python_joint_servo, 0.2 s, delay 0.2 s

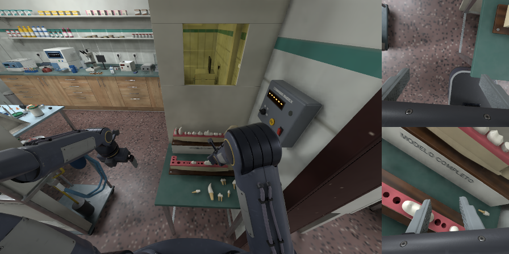R joints -42 47 -43 111 -14 -8 -10, 575 -142 163, 67 0 -75, 44 -80 40, 43. L joints 2 8 -9 107 -20 53 -3, 424 330 263, 17 0 -98, 0 -100 0, 110. Torso joints 562. Base. Camera 59 2 789, 78 1 -62, 1 -100 0
right.servo_j([-0.730, 0.827, -0.744, 1.935, -0.240, -0.132, -0.169])
right.gripper.move(0.043)
left.servo_j([0.041, 0.139, -0.165, 1.866, -0.350, 0.916, -0.050])
left.gripper.move(0.110)
torso.move(0.562)
base.move(0.000, 0.000, 0.000)

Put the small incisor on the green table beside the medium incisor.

right.servo_j([-0.636, 0.817, -0.641, 1.771, -0.401, 0.170, -0.326])
